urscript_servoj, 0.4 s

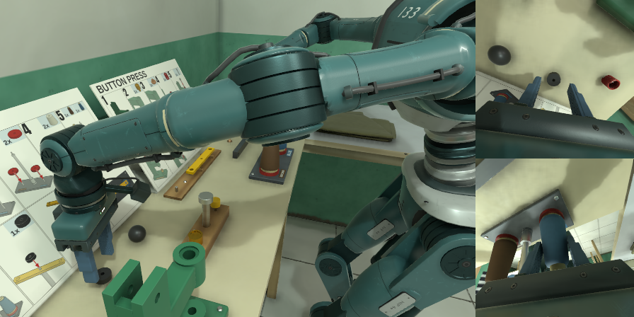R joints 88 45 -108 98 -69 82 -117, 371 -192 91, -45 11 -89, -25 -97 0, 46. L joints 85 44 -112 51 -76 68 20, 563 424 46, -1 0 -100, -26 97 0, 51. Torso joints 416. Base. Camera 236 730 445, 25 -86 -45, -96 -29 3
servoj([1.5371, 0.7814, -1.8912, 1.7148, -1.1998, 1.4337, -2.0416]) # right
rq_move(148) # right
servoj([1.4798, 0.7665, -1.9517, 0.8922, -1.3297, 1.1944, 0.3528]) # left
rq_move(136) # left
set_torso([0.416])
set_base([0.000, 0.000, 0.0000])

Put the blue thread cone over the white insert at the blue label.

servoj([1.5359, 0.7807, -1.8924, 1.7141, -1.2012, 1.4320, -2.0420]) # right
rq_move(109) # right
servoj([1.4786, 0.7656, -1.9516, 0.8913, -1.3295, 1.1936, 0.3524]) # left
set_base([0.000, 0.000, -0.0001])
